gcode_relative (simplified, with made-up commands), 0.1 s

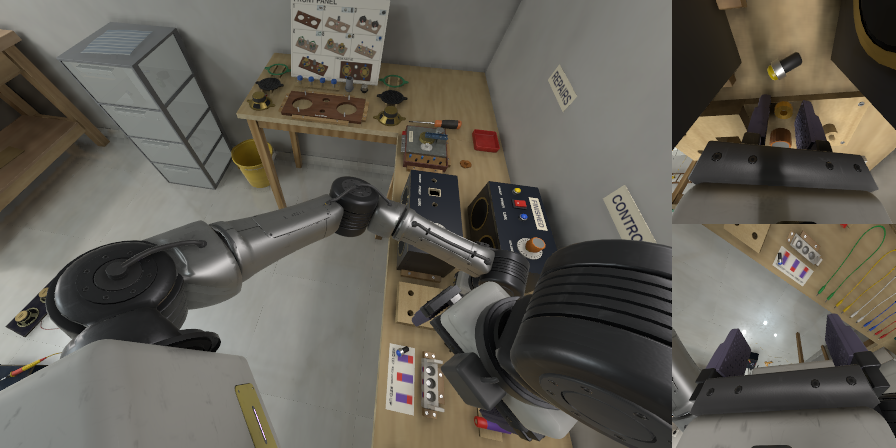R 319 -7 350, 0 0 -100, 0 -100 0, 94. L 553 13 26, 0 1 -100, 52 -85 0, 33. Base. Camera 196 57 653, 27 43 -86, 84 -54 0

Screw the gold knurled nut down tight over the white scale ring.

T2 G91 G1 X0.0 Y0.0 Z0.0 A0.0 B0.0 C0.0 S0.0
